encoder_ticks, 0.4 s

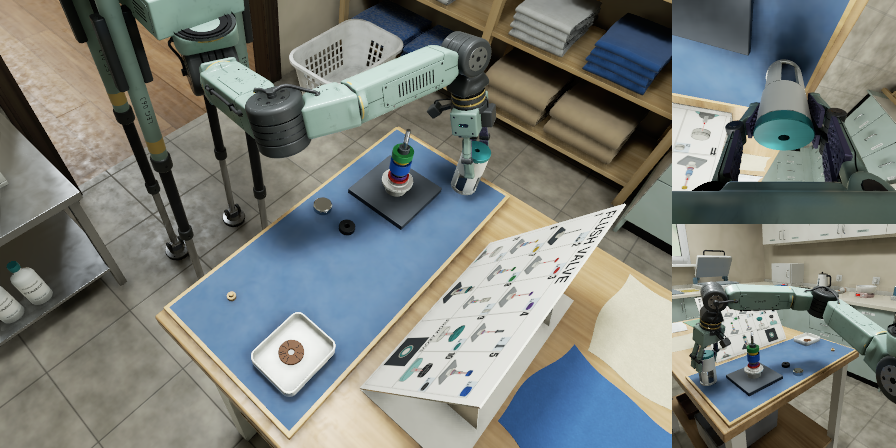R joints 15 107 -84 94 -90 84 -122, 734 327 93, 32 14 -94, -40 92 0, 58. Torso joints 618. Base. Camera 1074 -384 804, -44 41 -80, 64 77 5
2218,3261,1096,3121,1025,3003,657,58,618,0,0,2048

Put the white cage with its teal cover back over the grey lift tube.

2218,3261,1096,3121,1025,3002,657,47,618,0,0,2048
